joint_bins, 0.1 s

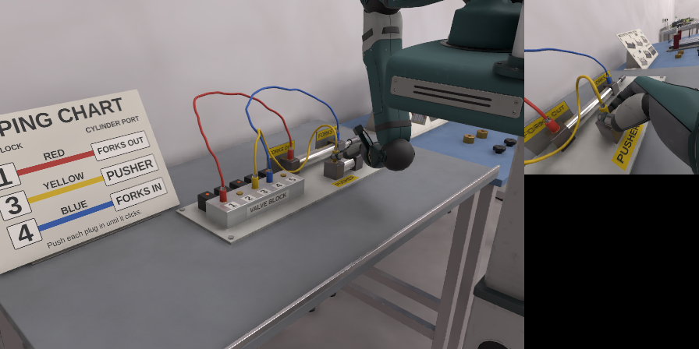R joints 30 92 116 -95 67, 446 -182 918, 85 15 -51, 21 -98 6, 0, tips 24 37 123, 16 59 126, 7 45 62. Torso joints 900. Base. Camera -224 851 1403, 62 -67 -41, -73 -68 1

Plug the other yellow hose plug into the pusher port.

128 128 128 128 128 0 128 128 128 128 128 128 128 128 128 128 128 128 128
